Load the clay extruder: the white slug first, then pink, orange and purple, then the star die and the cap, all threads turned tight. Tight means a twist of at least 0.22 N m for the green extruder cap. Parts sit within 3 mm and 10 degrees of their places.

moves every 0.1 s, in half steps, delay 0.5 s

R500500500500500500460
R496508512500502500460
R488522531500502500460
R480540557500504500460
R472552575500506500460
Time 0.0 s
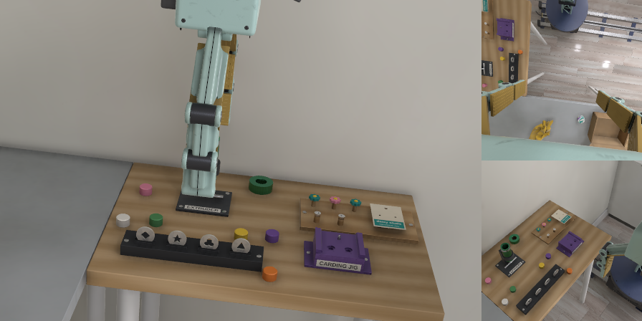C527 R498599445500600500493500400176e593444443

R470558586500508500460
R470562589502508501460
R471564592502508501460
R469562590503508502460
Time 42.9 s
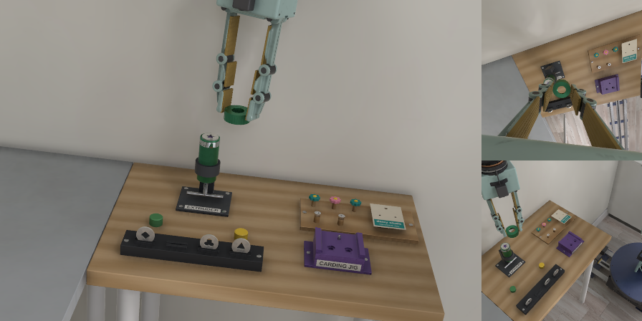C527 R511631567494599486590500457046e583472517

hold
hold
hold
hold
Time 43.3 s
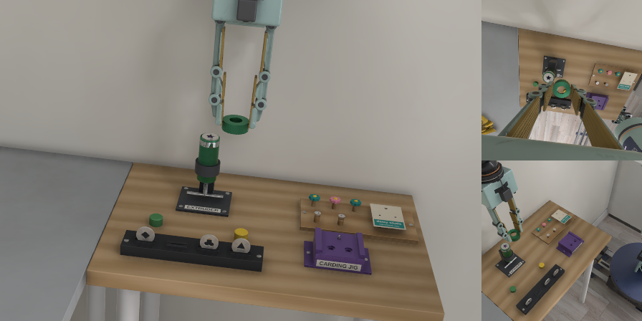C527 R510636566500599484600500499046e578477519

R481502506
R464502514
R451508517
R453510516
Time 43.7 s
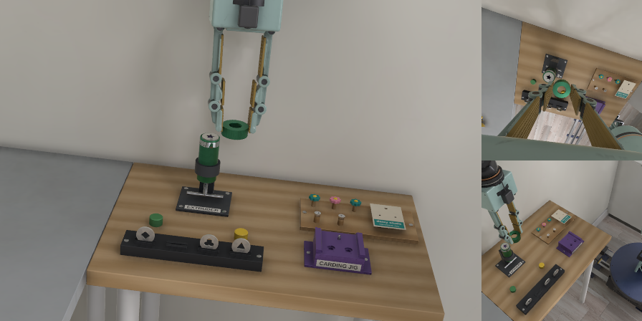C527 R510637566501599485600500508046e577478519

R466518510
R484524506
R496526502501500503500
R500522500
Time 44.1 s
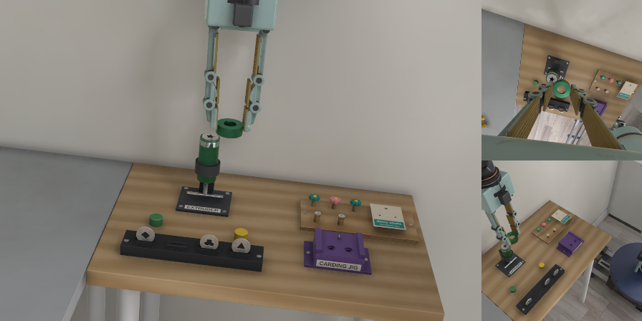C527 R506638567501599485600500508046e575480520

R501512498
hold
hold
R503504499500520500500
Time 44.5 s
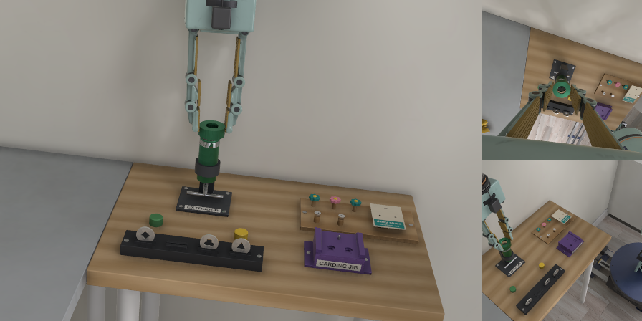C527 R499641570502599484600499508046e569486522

R503504499500546500500
R503504499500570500500
R504502498498586499500
R504502498498590499500
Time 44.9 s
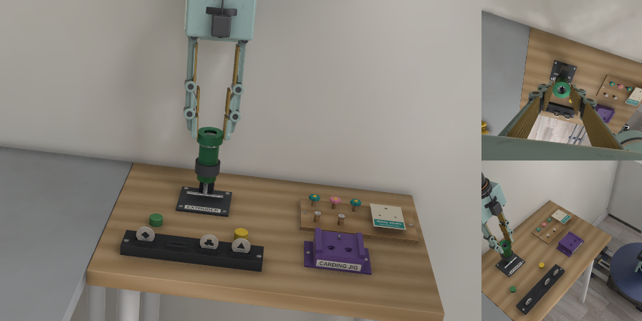C527 R499644570501599485600500508046e569487523

R504502498498588496500
R503502499498586496500
R502502497496582495500
R502502497495580497500
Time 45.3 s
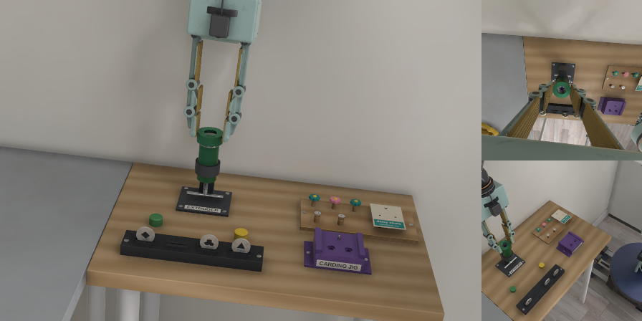C527 R499644570496599485598501479046e571485523

R502502497497576498500
R501502498497570498500
R499502497497568498500
R499502497497566498500
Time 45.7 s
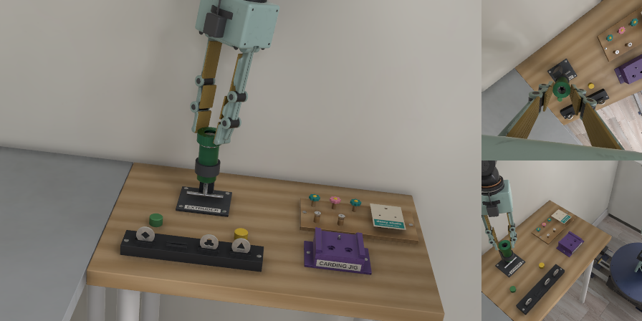C527 R500644569487599491564502423046e575479520

R499502497497564501500
R499502497497562501500
R499500497497562501500
R499500497498562499500
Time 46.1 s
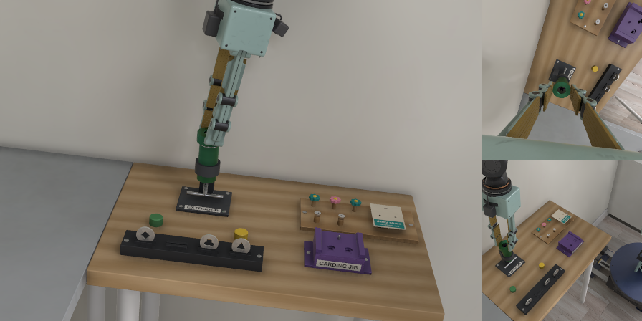C527 R500644569484599499514501401046e576476517

R499500497497562501500
R498500499499560502500
R498500499499560502500
R498500499499562502500
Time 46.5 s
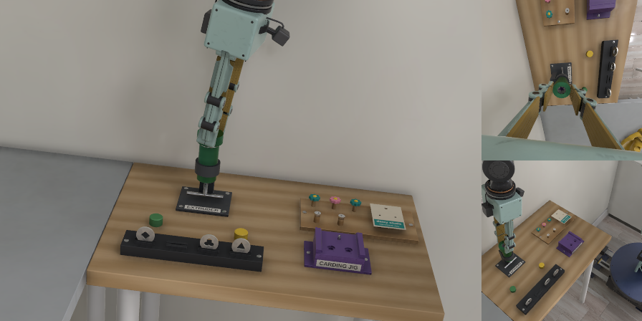C527 R500644568485599505472501404046e575475513

R498500499499562502500
R498500499499562502500
R498500499499566502500
R498500499499568502500
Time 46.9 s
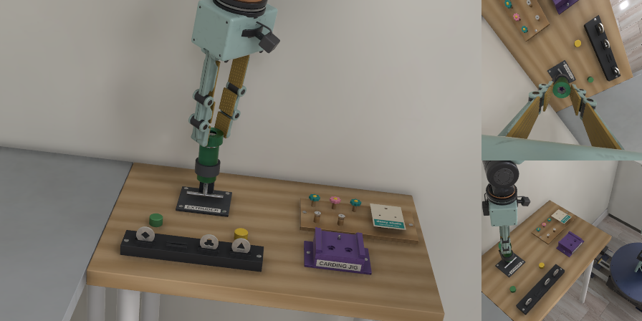C527 R500644568490599512429501430046e573474510

R499500502501572503500
R499500502502574501500
R499500502502576501500
R499500502501580503500
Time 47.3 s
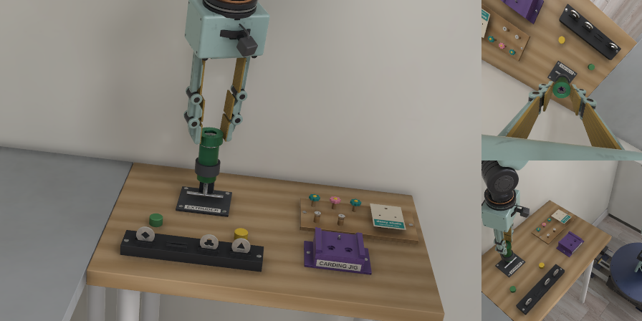C527 R499644568496599515405501469046e570476508

R499500502501584503500
R501500503502588501500
R501500503504592501500
R501500503504596501500
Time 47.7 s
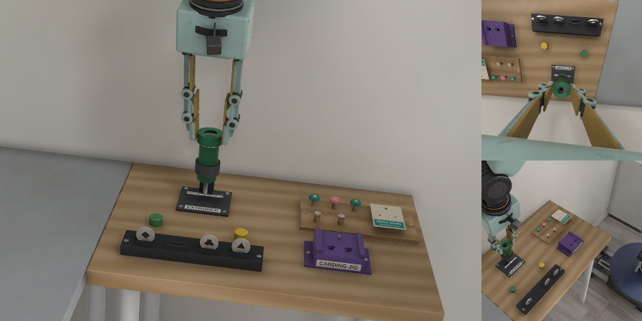C527 R499644568505599515402502521046e566479507

R501500503504598501500
R502500504503590502500
R502500504503574502500
R502500501502550501500
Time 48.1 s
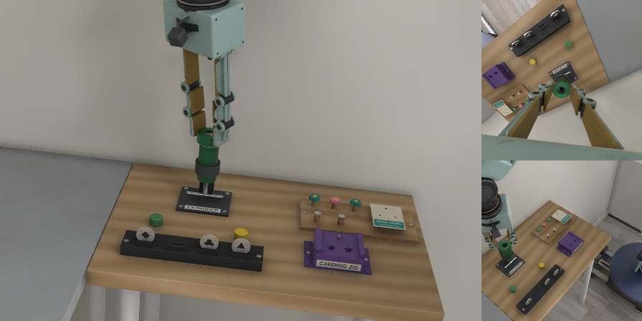C527 R498644568512599510426502567046e562484510

R500502500503524499500
hold
hold
R500502500500502500510
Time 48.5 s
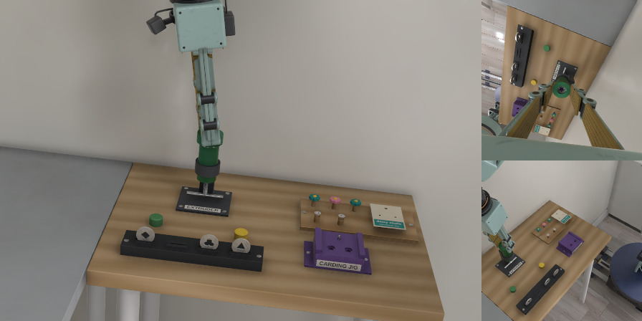C527 R498644569517599501487501599046e561489515

hold
hold
hold
R500498500502498501500
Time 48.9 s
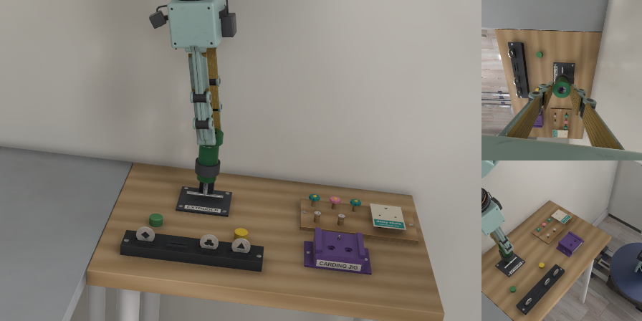C527 R498644569516599497518500598046e561490516

R500498500501482503500
R501498498499460502500
R501500498499434502500
R499502497501416503500
